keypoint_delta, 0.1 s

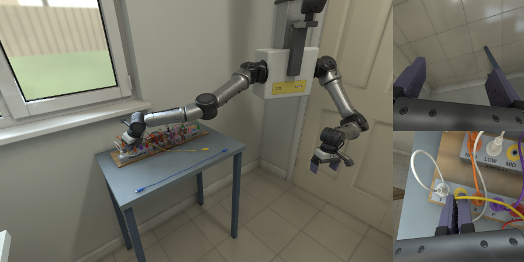R -367 486 869, -47 85 24, 50 4 86, 5. L 588 606 784, 0 100 0, -99 0 -15, 94. Base. Camera 1371, -2 43 90, 100 5 0

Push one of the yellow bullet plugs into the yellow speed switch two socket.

R501508500502500504498500496 L500500500 B500500500
